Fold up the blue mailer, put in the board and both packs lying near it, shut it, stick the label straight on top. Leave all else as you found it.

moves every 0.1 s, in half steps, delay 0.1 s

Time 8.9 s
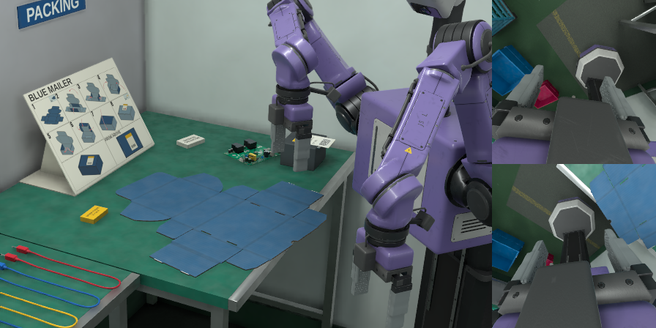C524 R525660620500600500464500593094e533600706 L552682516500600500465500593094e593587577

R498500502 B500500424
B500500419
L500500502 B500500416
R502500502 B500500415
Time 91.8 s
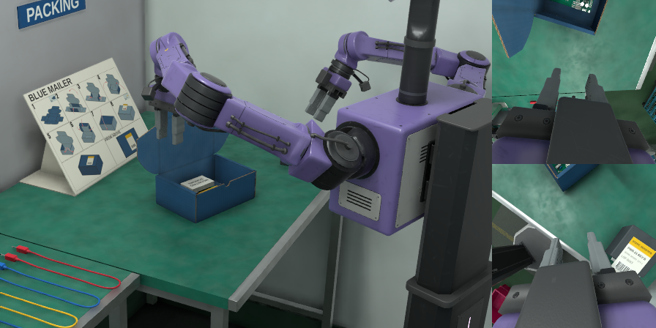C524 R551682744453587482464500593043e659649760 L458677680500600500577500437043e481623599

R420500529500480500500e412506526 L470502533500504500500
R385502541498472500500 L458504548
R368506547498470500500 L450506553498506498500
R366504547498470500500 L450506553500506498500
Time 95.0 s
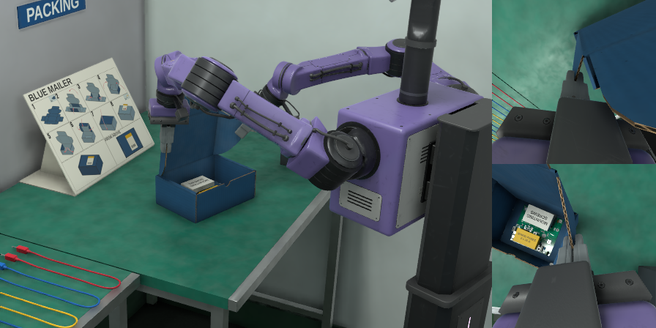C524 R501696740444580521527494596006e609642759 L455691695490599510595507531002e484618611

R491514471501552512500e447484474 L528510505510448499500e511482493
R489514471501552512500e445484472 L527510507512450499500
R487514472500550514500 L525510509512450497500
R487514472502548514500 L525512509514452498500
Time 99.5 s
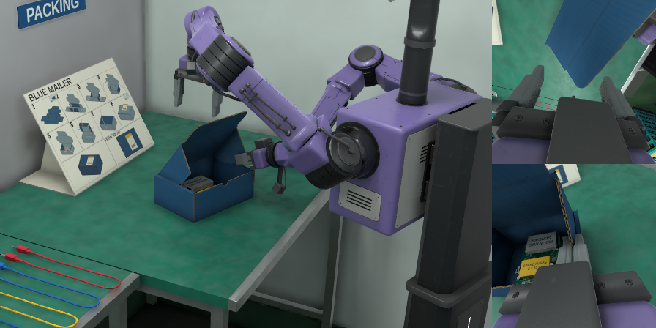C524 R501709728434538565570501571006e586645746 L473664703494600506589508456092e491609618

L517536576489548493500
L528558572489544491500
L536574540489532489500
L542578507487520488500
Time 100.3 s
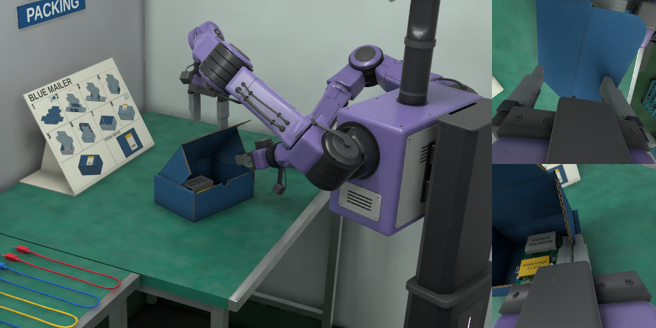C524 R501709728434538565570501571006e586645746 L482682712508599493570489430088e490619635

L500574500491500491500
L498556502500498500491
L496536504511498511500
L493526505520498520492
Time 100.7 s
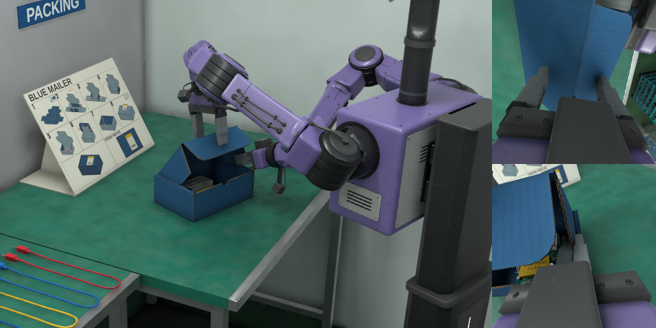C524 R501709728434538565570501571006e586645746 L482692712513598487570482430079e489624637

L491518507527500525500
L489514509527500527490
L489510507522500521500
R500500500 L494506503513500514500
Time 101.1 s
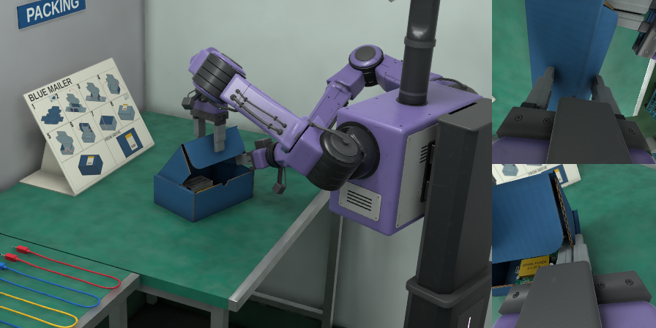C524 R501709728434538565570501571006e586645746 L481695713500600499571499429061e488621632

hold
hold
hold
hold
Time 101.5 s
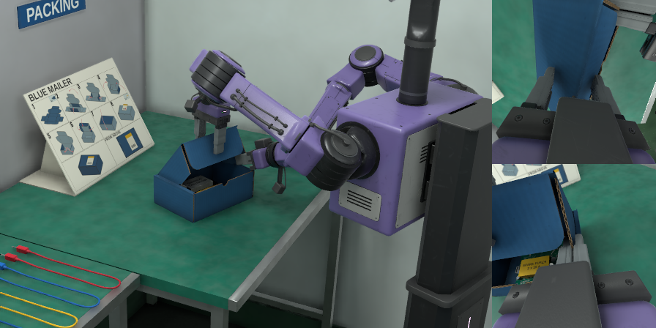C524 R501709728434538565570501571006e586645746 L481696713497600503571505429061e487621630

hold
hold
hold
R498502500
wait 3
R500502498500500500510
R500500498500500500508
R502500498 L498502502
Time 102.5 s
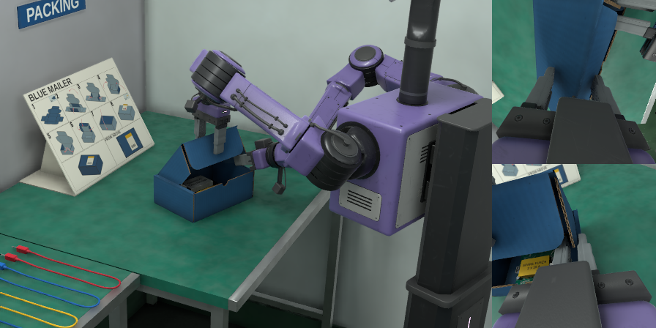C524 R501709728434538565570501571016e586645746 L481696713497600503571505430061e487621630

R505500494
R523498476
R540498464
R548500481502500498500
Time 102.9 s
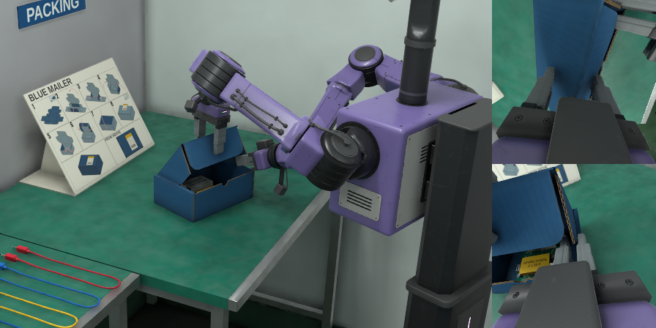C524 R504709725434538565570501571014e585645746 L481696714497600503571505430061e487621630

R543506511 L498502500502500502497
R527514525 L500508498507500507497
R514520520 L501516494515500514500
L503526490522500521500e490490461
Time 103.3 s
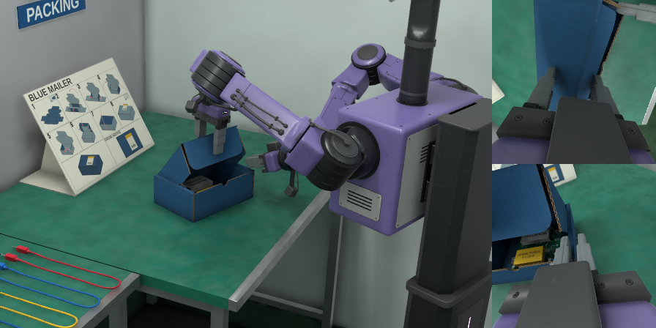C524 R509710727434537565570500571014e588645748 L481696713494600506571509430059e487620629

R502510502 L508534487527500527500e493488457
L510538485529500531500e497486459
L512542485531500532500
L512544485531500532500
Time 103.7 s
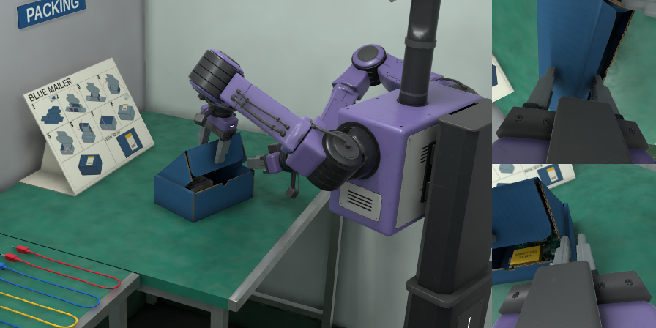C524 R510711727434536565570500571014e588645748 L483701711478595521568530433059e486618623

R498504500 L512544487529500527500
R500488502 L512538487
R503472506498500498524 L511528489504502504500
R520462522496496496500e545466527 L509518491487500488500
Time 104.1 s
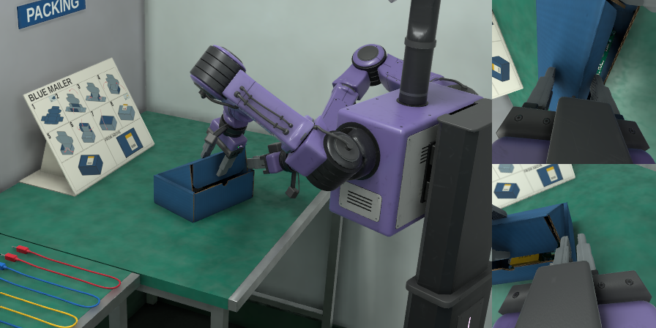C524 R510709727434537565570500571014e589644748 L484707710467589532563546438059e487616621

R536462538495490493500e572460540 L507510491476500477504
R540468541489480489500 L511510491469500468500
R540484537482470484500 L507508493468500466503
R535492530478464481500 L509510493466500464500
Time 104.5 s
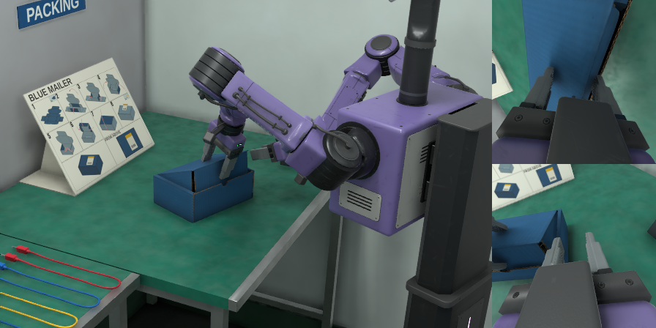C524 R516705733431544558564500577038e601637755 L485708708479596520568529433067e486618623

R532492524476462479500 L509514491466500464500
R532492522476460479500 L511516491466500464500
R532492520476460477500 L509516493468502466500
R534492520474460477500 L509518495471502471500
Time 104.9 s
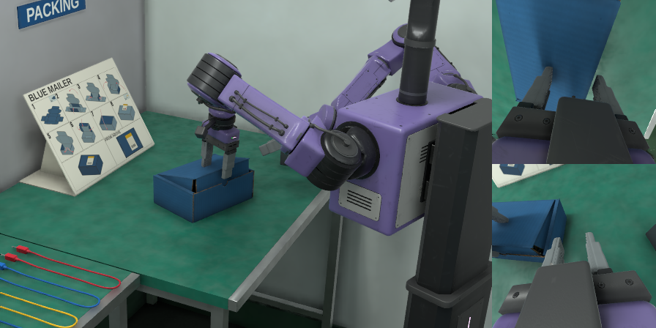C524 R521704737427558536547504588038e621631760 L487710707497600503571504430067e485622628

R534492518474460477500 L506518497477502475500
R534492518474460479500 L506520497482500482500
R532490516476462481500 L504520496489500487500e496528518
R521488512481472488500 L504516498493500493500e497520510
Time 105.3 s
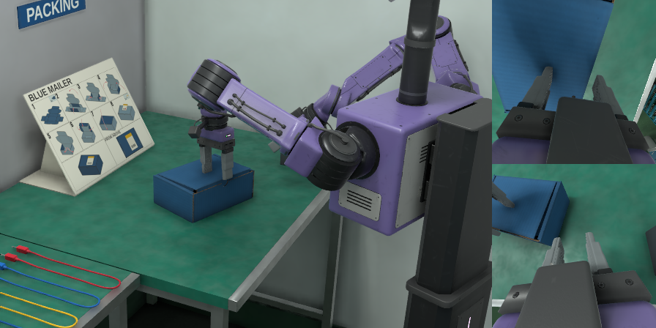C524 R527703740431572510527513596038e635624758 L487713706509599491571488430067e485627633

hold
hold
hold
hold
